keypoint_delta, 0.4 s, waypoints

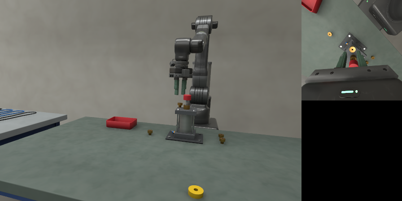R 148 84 914, -1 100 0, 87 1 49, 31. Base. Camera 300, 0 14 99, 100 -3 0

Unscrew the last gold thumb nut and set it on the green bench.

R504551499494501519507500480 B500500500
